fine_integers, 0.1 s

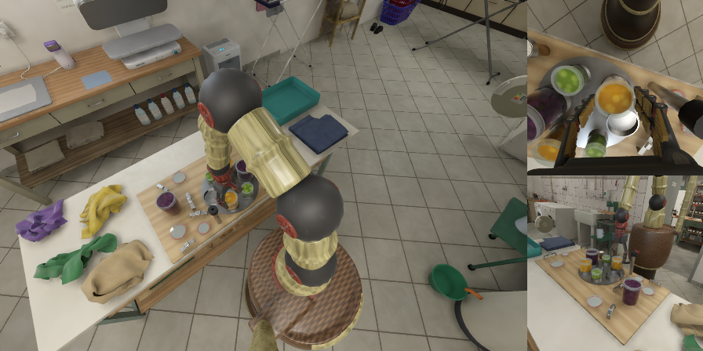R 471 29 103, 0 0 -100, -38 92 0, 76. Camera 33 151 1003, 42 -31 -85, -59 -80 0
47090,2893,10274,6154,-30770,3,7615

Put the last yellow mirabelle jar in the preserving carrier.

47048,2958,10319,6155,-30752,23,8831
